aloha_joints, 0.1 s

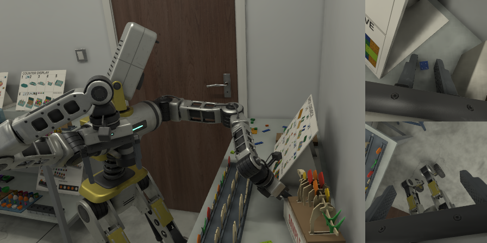R joints 137 59 -100 109 -57 110 -102, 340 -260 297, 0 0 -100, -41 -91 0, 110. L joints 88 20 -104 74 51 -92 -66, 597 215 37, 39 57 -72, 83 -56 0, 30. Torso joints 322. Base. Camera 916 -630 651, -63 70 -34, 76 64 -10
[1.533, 0.356, -1.813, 1.291, 0.897, -1.614, -1.150, 0.27, 2.386, 1.025, -1.748, 1.905, -0.990, 1.920, -1.772, 1.00, 0.322, 0.000, 0.000, 0.000]

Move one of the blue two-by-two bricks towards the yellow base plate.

[1.512, 0.370, -1.822, 1.310, 0.875, -1.587, -1.144, 0.27, 2.386, 1.026, -1.748, 1.905, -0.991, 1.920, -1.773, 1.00, 0.322, 0.000, 0.000, 0.000]
